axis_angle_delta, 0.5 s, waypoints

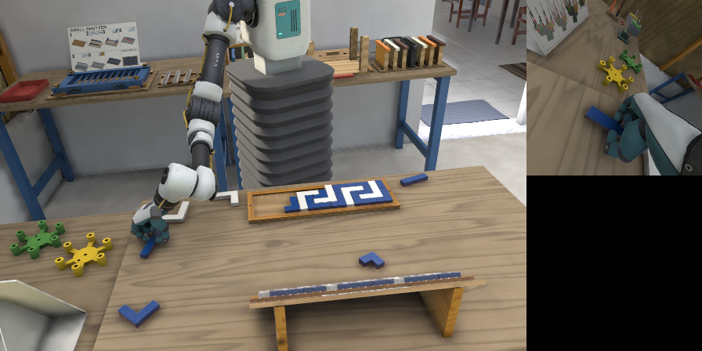R 373 -584 826, 0 0 -100, -59 -80 0, 9, tips 18 29 106, 18 64 108, 7 43 74, -10 40 66, -21 39 60. Base. Camera 1300 -606 1536, -80 31 -52, 40 91 -8

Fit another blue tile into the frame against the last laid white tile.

position: 0.0 0.0 0.0; gripper: 0.0; thumb: 0.1 0.9 -0.4; index: 0.2 -1.2 -0.6; middle: 0.0 0.0 -0.3; ring: 0.0 0.0 -0.3; little: 0.1 0.0 -0.3
base: 0.0 0.0 0.0
